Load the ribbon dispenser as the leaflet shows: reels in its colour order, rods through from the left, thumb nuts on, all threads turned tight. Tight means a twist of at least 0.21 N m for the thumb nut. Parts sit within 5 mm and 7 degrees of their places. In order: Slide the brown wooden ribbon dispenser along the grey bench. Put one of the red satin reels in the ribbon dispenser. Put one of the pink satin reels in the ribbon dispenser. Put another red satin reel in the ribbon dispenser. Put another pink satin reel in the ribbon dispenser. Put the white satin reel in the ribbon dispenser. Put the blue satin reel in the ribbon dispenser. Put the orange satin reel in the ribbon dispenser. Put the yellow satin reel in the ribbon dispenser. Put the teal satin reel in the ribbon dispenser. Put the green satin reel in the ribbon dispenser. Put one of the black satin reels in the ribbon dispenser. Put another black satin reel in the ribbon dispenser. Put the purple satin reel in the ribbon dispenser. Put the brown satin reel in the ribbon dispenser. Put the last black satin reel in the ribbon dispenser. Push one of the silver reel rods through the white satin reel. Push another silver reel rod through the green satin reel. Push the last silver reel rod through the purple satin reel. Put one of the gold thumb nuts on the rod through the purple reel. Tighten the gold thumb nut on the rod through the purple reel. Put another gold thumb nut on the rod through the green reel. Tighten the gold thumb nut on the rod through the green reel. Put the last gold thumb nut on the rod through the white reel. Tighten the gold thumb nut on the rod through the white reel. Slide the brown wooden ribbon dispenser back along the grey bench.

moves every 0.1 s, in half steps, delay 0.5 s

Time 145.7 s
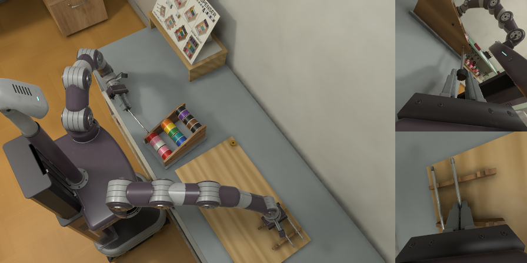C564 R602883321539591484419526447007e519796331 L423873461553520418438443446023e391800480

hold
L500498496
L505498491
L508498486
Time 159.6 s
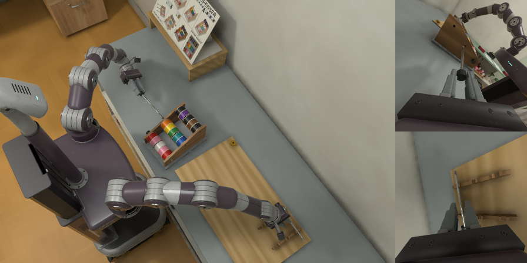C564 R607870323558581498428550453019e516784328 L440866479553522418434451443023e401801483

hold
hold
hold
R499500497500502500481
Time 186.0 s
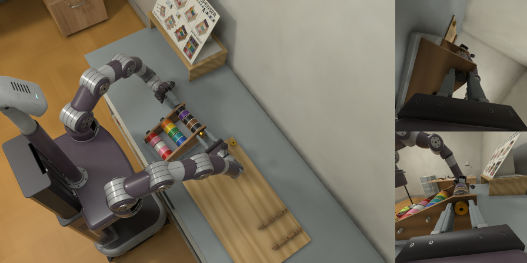C564 R514857421435499576575485564029e512805360 L487857456565500424526406522023e429798471

R498498499424500592500 L498498499577500406500
R498498499424502592500 L499498497577502406500
R498498499421502593500 L501498498577502406500
R498498499433500581510 L498498499566500418510
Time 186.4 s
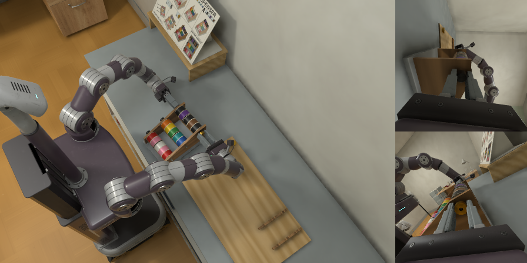C564 R514857421435498576566547558029e512804361 L487857455565501424479404481023e428798470

R498498499486500517500 L498498499515500481509
R498498499542500448500 L498498499458500552500
R498498499570500414500 L499498497429500588500
R498498499577500406500 L499500497423498594500
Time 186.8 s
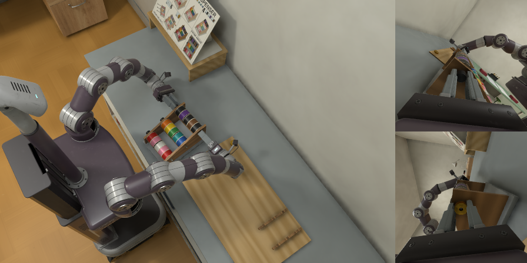C564 R514857421435498576513598514029e513804361 L487857456565501424430462439023e426800467

R498498499578500404500 L498498499423498594500
R498498499575500405500 L498498499423500594500
R498498499577500406500 L498498499423500594500
R498498499578500404500 L498498499425500595500
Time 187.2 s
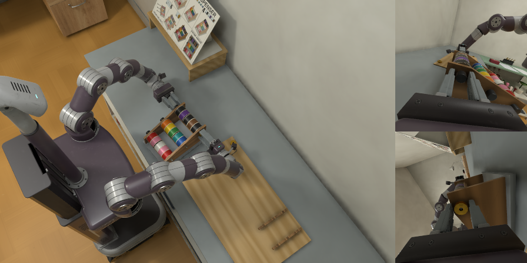C564 R514857421435498576498600501039e513804361 L487857456565501424426482436032e426800467

R498498499578500404500 L498498499425498595500
R498498499566500418462e502502501 L498498499434498582468e501496503
R498498499515498481500 L498498499485500519500
R498498499458498552500 L498498499542502448500
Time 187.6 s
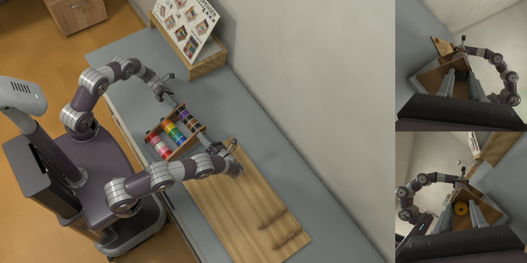C564 R514857421435499576558564550039e512804361 L487857456565501424464412469032e428799469

R498498499429500588500 L499498497571502412500
R497498498423500594500 L498498499577500406500
R497498498423500594500 L498498499577500406500
R498498499423500594500 L500498500578500404500
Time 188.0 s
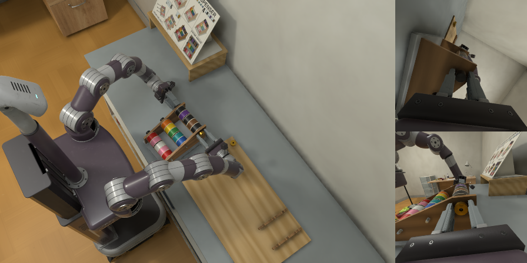C564 R514857422435499576576485564028e511805360 L487857456565501424527406522023e428798470

R498498499423500594500 L500498500577500406500
R498498499423500594500 L498498499577500406500
R498498499423500594500 L498498499577500406500
R498498499427500587500 L498498499571500412500
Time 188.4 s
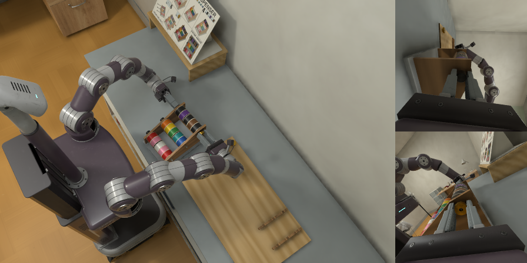C564 R514857422435498576566547558027e512804361 L487857455565501424479404481023e427799469

R498498499454500556500 L498498499546500444500
L498498499517500478500
R499498497496500502500
L499498497500500500500
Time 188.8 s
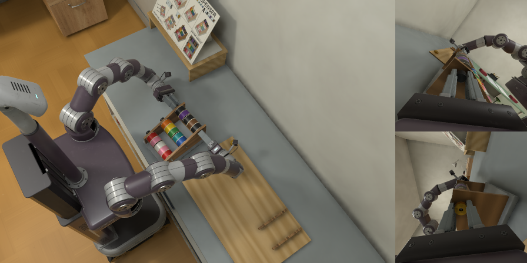C564 R514857422435498576513598514027e513804361 L487857456565501424430462439023e426800467

hold
R498498499505500491511 L498498499496500507510
R498498499532500461500 L498498499469500538509
R498498499559500425500 L498498499440500572500
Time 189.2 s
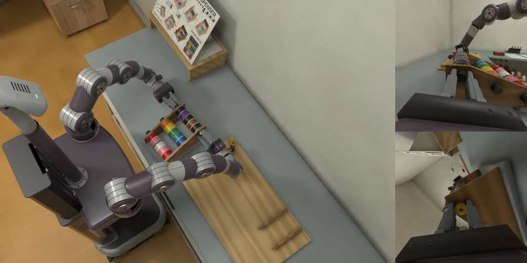C564 R514857422435498576472594479027e513804361 L487857456565501424425515435023e425802465

R498500499572500410500 L498498499425500591500
R498498499576500408500 L498498499425500595500
R498498499577500406500 L498498499425498595500
R498498499578500404500 L498498499425498595500
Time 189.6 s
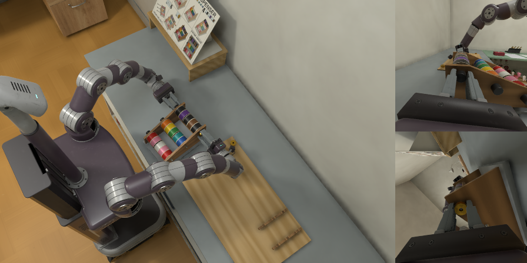C564 R514857422435498576474594480029e513803361 L487857455565501424425513435033e425802465

R498498499578500404500 L498498499423498594500
R498498499577500406500 L499498497423500594500
R498498499577500406500 L499498497423500594500
R498498499566500418462 L498498499434500582468
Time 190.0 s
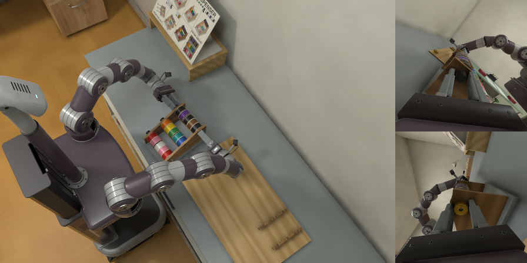C564 R514857422435498576530591528038e512804361 L487857456565501424439441447032e427800468

R498498499514500483500 L498498499487498518500
R498498499458498552500 L498498499542500448500
R498498499430500586500 L498498499571500412500
R498498499423500594500 L498498499577500406500
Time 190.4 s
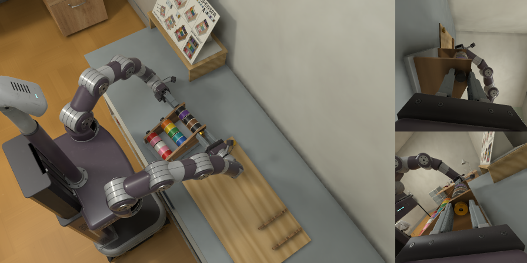C564 R514857422435498576573525563038e511805361 L487857456565501424497400496032e428799470

R498498499423500594500 L498498499577500406500
R498498499423500594500 L500498500578502404500
R498498499423500594500 L500498500578502404500
R498498499423500594500 L498498499577500406500
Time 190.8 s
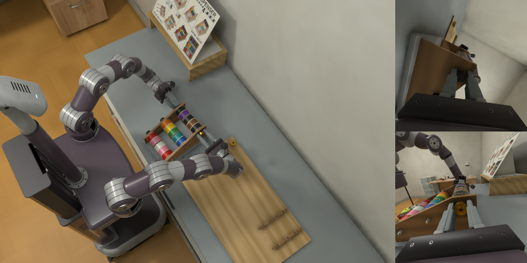C564 R514857422435498576576505565029e511805360 L487857455565501424512401510023e428798470

R498498499423500594500 L498498499577500406500
R498498499432502583510 L498498499567500416510
R499498497483500518500 L498498499515500481509
R499498497542500448500 L498498499458500552500
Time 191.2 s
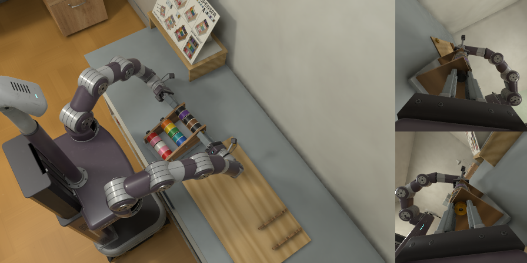C564 R513857422435498576544580540029e512805361 L487857456565501424450426456023e427800468

R498498499571500412500 L499498497429500588500
R498498499577500406500 L499498497423498594500
R498498499577500406500 L498498499423498594500
R498498499577500406500e498506499 L498498499423498594500
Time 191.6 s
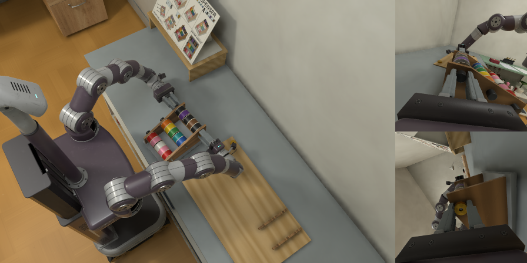C564 R513857422435498576483598488029e513804361 L487857456565501424424501435033e425802466

R498498499577500406500 L498498499423500594500
R498498499577500406500 L498498499425500595500
R498500499577500406500 L498500499425500595500
R498498499566500418462 L498498499435498580468
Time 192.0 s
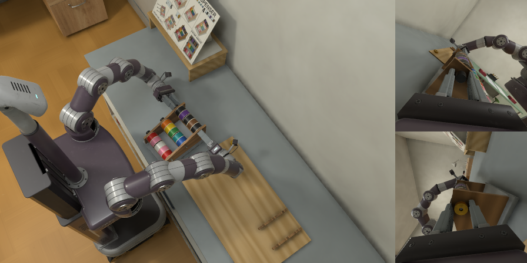C564 R513857422435498576531591528039e512804361 L487857455565501424439441447032e427800467

R498498499515500481500 L499498497486500517500
R498498499459500551500 L499498497541500449500
R498498499429500588500 L499498497571500412500
R498498499422500596500 L498498499578500404500
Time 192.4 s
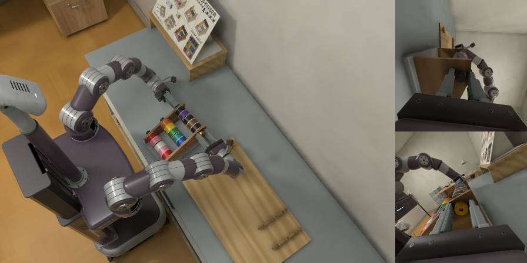C564 R513857422435498576573525563039e511805361 L487857456565501424497400496032e428798470

R498498499423500594500 L498498499578500404500
R498498499423500594500 L498498499577502406500
R498498499423500594500 L498498499577502406500
R498498499424502592500 L498498499577500406500
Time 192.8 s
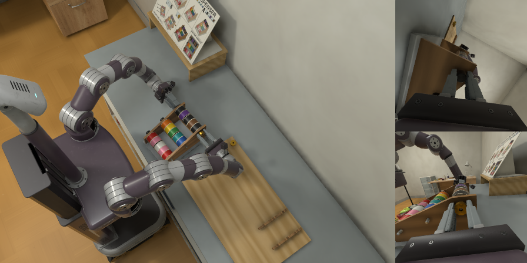C564 R513857422435499576576504565027e511805360 L487857456565501424513401510023e428798470

R498498499424500592500 L498498499577500406500
R498498499427500587500 L498498499571500412500
R498498499454500556500 L500498500546500444500
R498498499481500521500 L500498500517500478500
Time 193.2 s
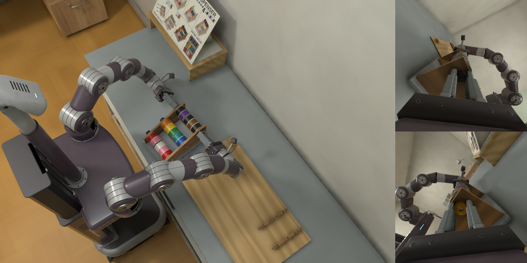C564 R513857422434498576544581540027e512805361 L487857455565501424449426456023e427800468

hold
hold
R498498499532500461511 L498498499469500538510
R498498499563500423500 L498498499437500577509
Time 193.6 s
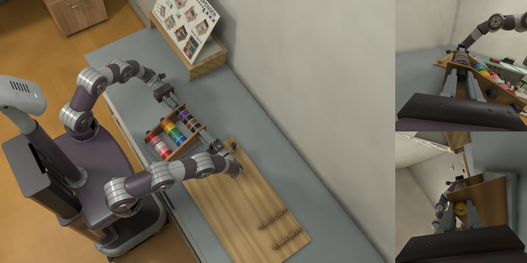C564 R513857422435498576482597487027e513804361 L487857455565501424424503435023e425801466

R499498497575500405500 L499498497423498594500
R499500497575500405500e502502501 L499498497425498595500e504494505
R498498499577500406500 L497498498425498595500
R498498499577500406500 L498498499423500594500
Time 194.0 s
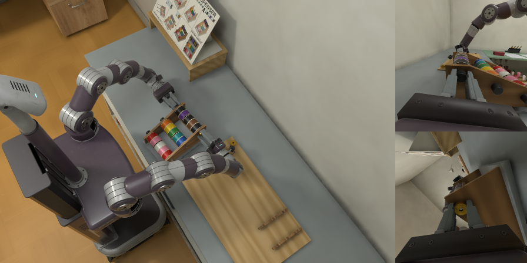C564 R513857422435498576472594479027e513804361 L487857456565501424425515436023e425802466

R498498499577500406500 L498498499423498594500
R498498499578500404500 L499498497423498594500
R498498499577500406500 L498498499424500592500
R498498499566500418462 L498498499434500582468
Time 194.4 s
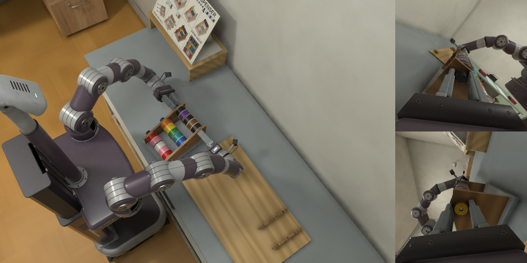C564 R513857422435499576531591528038e512804361 L487857456565501424439441447032e426800467

R498498499515500481500 L498498499486500520500
R498498499458498552500 L498498499542500448500
R498498499429498588500 L498498499571500412500
R498498499423500594500 L500498500577500406500
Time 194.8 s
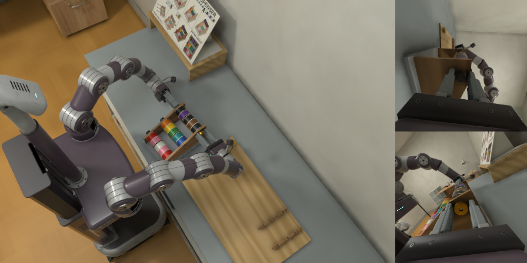C564 R513857422435499576573525563038e511804361 L487857456566501424497400496032e428799469

R497498498423500594500 L500498500578500404500
R497498498423500594500 L499498497578500404500
R498498499423500594500 L499498497577500406500
R498498499423500594500 L498498499577500406500
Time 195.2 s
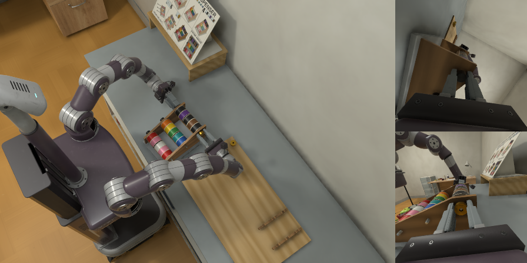C564 R513857422435498576576505565029e511805361 L487857455565501424512401509023e428799470

R498498499423500594500 L498498499577502406500
R498498499433500581510 L498498499567502419510
R498498499482500520500 L498498499516500479509
R498498499540500451500 L498498499460500549500
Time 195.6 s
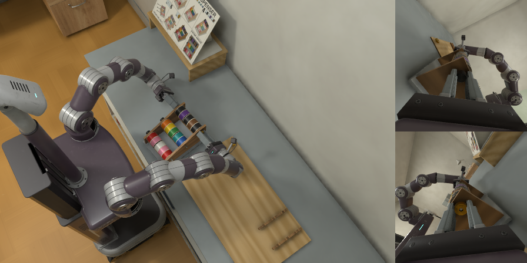C564 R513857422435498576544580540029e512804361 L487857456565501424450426456023e426800468

R498498499569500415500 L498500499431500585500
R498498499576500408500 L499500497425498591500
R498498499573500408500 L499498497427498592500
R498498499573500408500 L498496499427500592500
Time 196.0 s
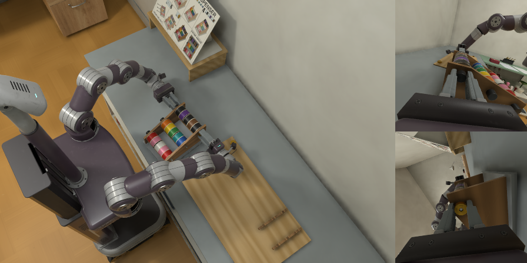C564 R513857422435498576483598488030e513804361 L487857455565501424424501435033e425802465

R498498499575500409500 L498498499427500592500
R498500499565500422461 L498498499436498579468
R499498497514500483500e506502501 L498498499486500517500
R499498497459500551500 L498498499541500449500
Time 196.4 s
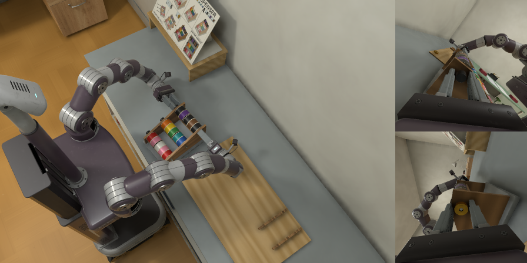C564 R513857422435498576529592527039e512804361 L487857456565501424438443446032e426801467

R499498497431500585500 L498498499569500415500
R499498497425500591500 L498498499576500408500
R499498497425500591500 L498498499576502408500
R499498497425500591500 L498498499575502409500
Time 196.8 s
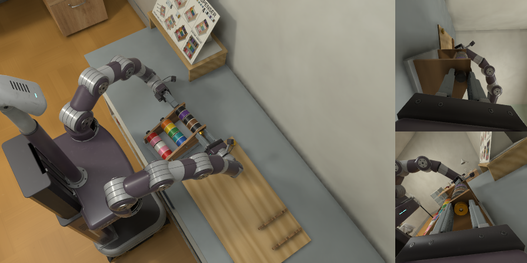C564 R513857422435498576571534562029e511805361 L487857456565501424490401490023e428799469

R499498497427500592500 L498498499573502408500
R499498497431500585500 L498498499570500414500
R499498497455500555500 L498498499545500445500
L498498499517500478500
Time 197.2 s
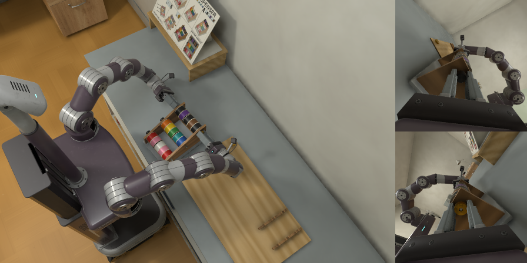C564 R513857422435498576542582538029e512804361 L487857455565501424448428454023e426800467

hold
L498498499501500498500
R498500499499500502500
R498500499491500511500
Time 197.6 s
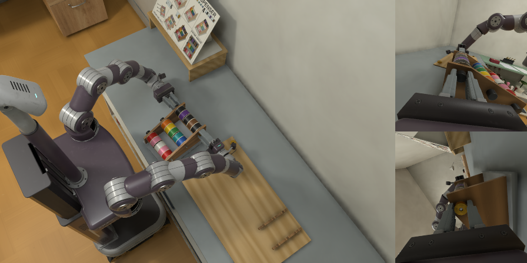C564 R513857422435498576482597487030e513803362 L487857455566501424424503435024e425802465

R498500499484500521500
R498500499486500517500
hold
hold
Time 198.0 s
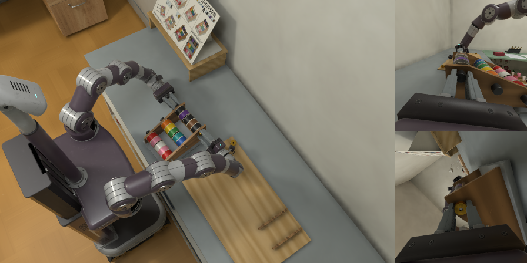C564 R513857422435498576472594479028e513803362 L487857455565501424425515435023e425802465

R498500499487500515500
R498500499477500528500
R497500498480500523500
hold
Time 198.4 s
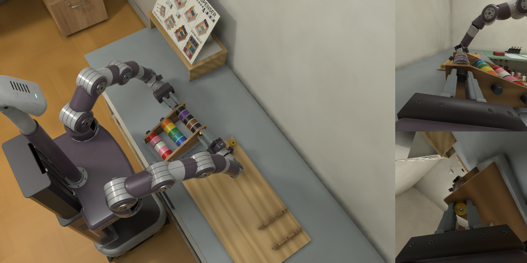C564 R513857422435498576463588471027e513803362 L487857455565501424425515435023e425802465

hold
R497500498496500502519 L498498499501500498512
hold
R498498499499500502500
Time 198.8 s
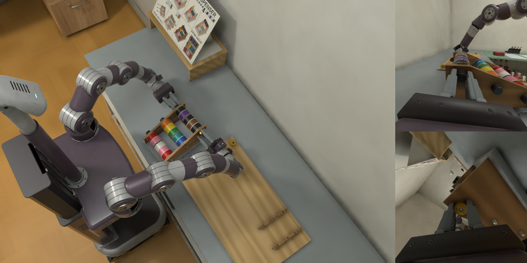C564 R513857422435498576454581463027e513803362 L487857455565501424425515435023e425802465

hold
R500498496 L497498501
R508498486 L489500507499500502500
R517500471498500496500 L479500513497500505500
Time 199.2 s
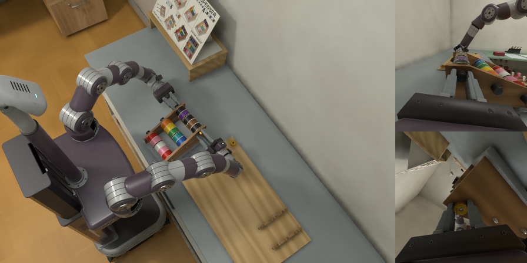C564 R513857422435498576452579461046e513803362 L487857456565501424425515435035e425802465

R528504443495502488500 L465504510490500513500
R539506412491506479500 L451508502480500523500
R544512387487508467500 L442512485471500534500
R544516371483508458500 L439514470466500543500
R544518364480508451500 L441516462462502545500
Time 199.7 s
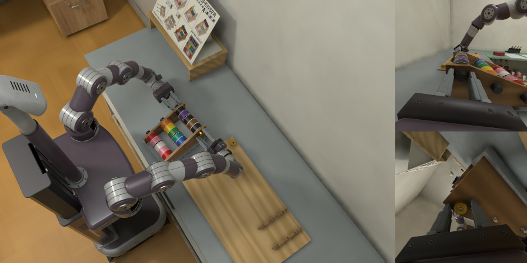C564 R514857421435498576452579461046e513803361 L486857456566501424425515435035e424802465

R545516362478508450500 L443518463464502542500
R546516360475508451500 L454514471472502532500
R547514361475506451500 L470508480482500524500
R549514358473506450500 L484504488490500513500
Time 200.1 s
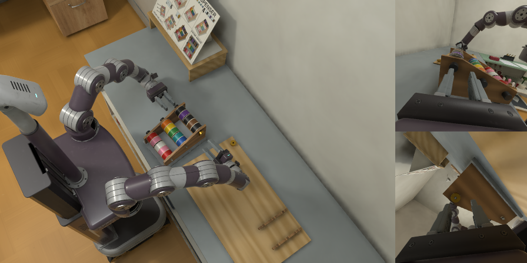C564 R522859405439512578462583458046e516798349 L477859457566501425425494434035e419802467

R549514358472506452500
R549514358471504451500 L498500499500502500500
R549512358468504452500
R549512355467506453500
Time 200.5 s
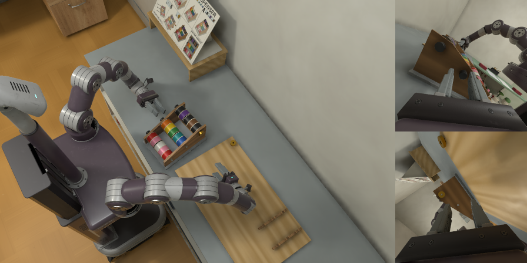C564 R532863377454541579488585448046e516786331 L466863450566500425432458440035e415800468

R549512355466508455500 L498498499500500500500
R550510356466508455500
R549510355465508457500
R550510353461510459500
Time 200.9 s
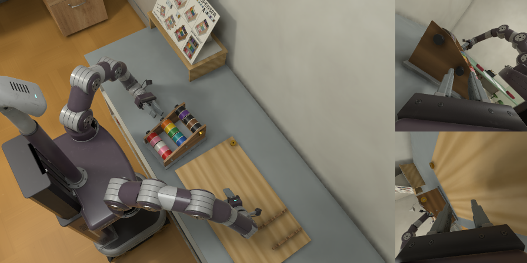C564 R544866348477567571514574435046e511777316 L464864448566501424434451442035e414800468

R548510352460510461500
R547510358461510464500
R540508371463510467500
R531506398469508473500
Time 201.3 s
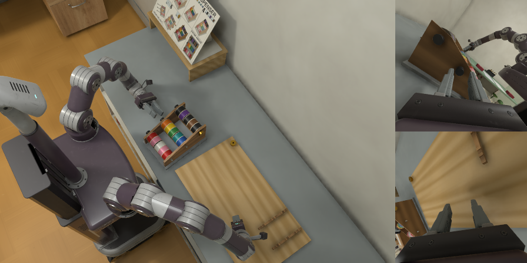C564 R555869319506583555531551420046e505773305 L464864448565501424434451443035e414800468

R521502431479506481500
R510500467487504490500
hold
R498496499
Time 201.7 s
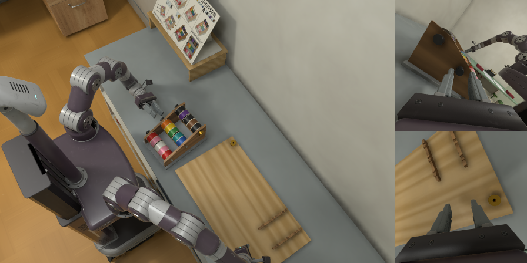C564 R566872289533589532535520409046e501775296 L464864448565501424434451443035e414800468

R498496499 L497498501
hold
hold
L496500502
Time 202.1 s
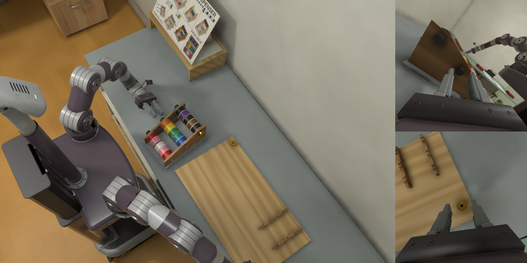C564 R572874274546587517533501406046e500779293 L464864448565501424434451443035e414800468

R499496502501500498500
hold
hold
hold
R501506503500500500497 L503502495479500525500
